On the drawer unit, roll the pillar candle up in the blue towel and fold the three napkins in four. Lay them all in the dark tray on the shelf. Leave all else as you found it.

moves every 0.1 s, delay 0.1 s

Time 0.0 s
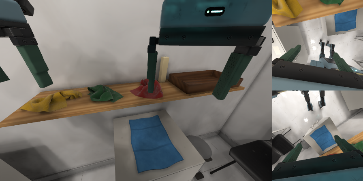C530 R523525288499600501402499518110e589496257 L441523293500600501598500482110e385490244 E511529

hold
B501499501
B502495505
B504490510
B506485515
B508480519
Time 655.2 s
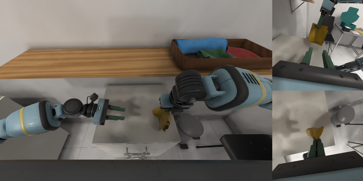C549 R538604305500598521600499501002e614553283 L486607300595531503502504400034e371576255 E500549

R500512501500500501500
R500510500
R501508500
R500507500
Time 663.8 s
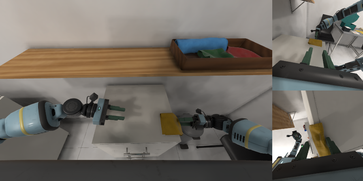C549 R567645306403523508524597501058e633583245 L486606299595531503502504400034e371575255 E500549

R500505500500500507500
R501504501500500506500
R498503501500500505500
R495502500500500503500
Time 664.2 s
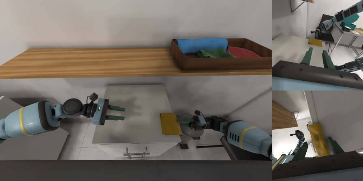C549 R568647306401514508514599500068e629588246 L486606299595531503502504400034e371575255 E500549

R494501499500500502500
R495500500500500502500
R494500500500500503500
R494501501
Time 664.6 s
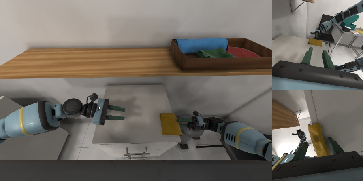C549 R565647306401511508511599500068e628589246 L486606299595531503502504400034e371575255 E500549

R497501500500500501500
hold
hold
hold
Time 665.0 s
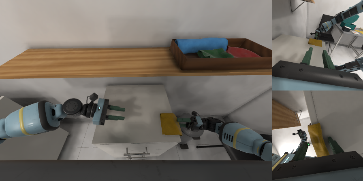C549 R564647306401509508509600500068e627590246 L486606299595531503502504400034e371575255 E500549

R500498500500500501495
R500496499500500502500
R499496499500500502495
R500496499500500502500
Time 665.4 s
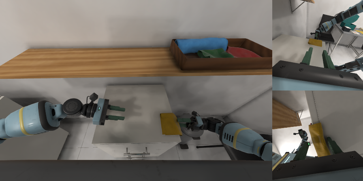C549 R564646306401507508507600500058e628590246 L486606299595531503502504400034e371575255 E500549

R501496499500500502496
R502497500
R502498500500500500496
R503497500
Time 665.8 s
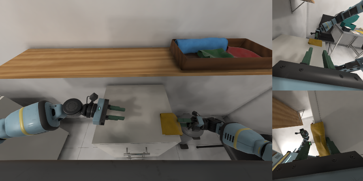C549 R564645306400505508505600500050e628590246 L486606299595531503502504400034e371575255 E500549

R502497500500500499496
R502497500
R501497500500500499496
R501497500500500499500
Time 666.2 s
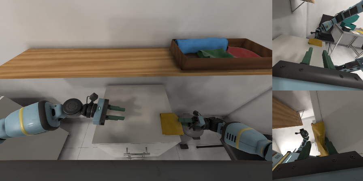C549 R565644306400506508506600500042e629589245 L486606299595531503502504400034e371575255 E500549

R500498500500500498497
R500498500500500498494
R499497500500500498500
R498498500500500498500
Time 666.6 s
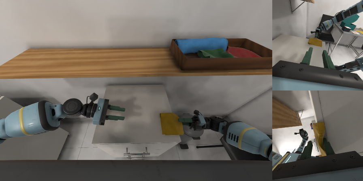C549 R565643306401509508509600500036e630587245 L486606299595531503502504400034e371575255 E500549

R498499500500500498500
R497499500500500497497
R497499500
R497500500500500498500
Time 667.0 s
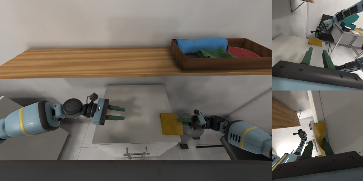C549 R564642306401512508512599500033e631586244 L486606299595531503502504400034e371575255 E500549

hold
hold
hold
R499495500500500498500
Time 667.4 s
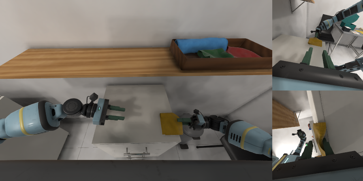C549 R564642306401514508514599500033e632585244 L486606299595531503502504400034e371575255 E500549

R499490499500500496497
R498490499500500495500
R497494500500500496500
R496497501500500497500
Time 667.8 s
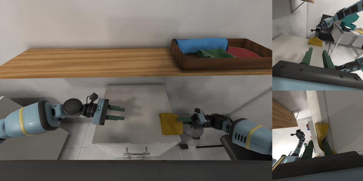C549 R563639306402519508519598500030e634582243 L486606299595531503502504400034e371575255 E500549

R494499500
R494500500499500499500
R494501499499500499497
R497501500500500499500
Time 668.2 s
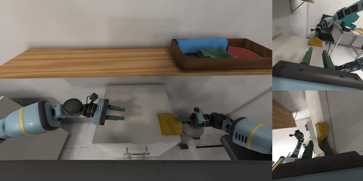C549 R560638306403522508522598500027e635580243 L486606299595531503502504400034e371575255 E500549

hold
hold
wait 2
R500501500500500500494
R500503500
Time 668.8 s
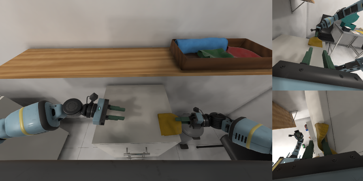C549 R560639306403522508522597500027e635580243 L486606299595531503502504400034e371575255 E500549

R501504500500500500494
R501503500
R501502500500500500494
R500502500
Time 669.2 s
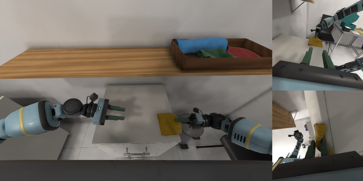C549 R560640306403522508522597500010e634581244 L486606299595531503502504400034e371575255 E500549

R500503500500500500497
R501503500
R501501500500500500497
hold
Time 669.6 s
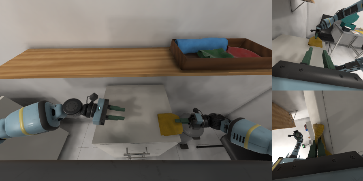C549 R561641306403522508522597500002e634582244 L486606299595531503502504400034e371575255 E500549

R500500500
hold
hold
R500500500500500500504
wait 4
R500496500500500497500
R500492500500500494500
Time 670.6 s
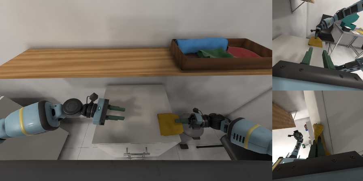C549 R561641306403523508523597500002e634582244 L486606299595531503502504400034e371575255 E500549

R499490499500500493500
R499491499500500493500
R499491500500499493500
R500492500500499493500
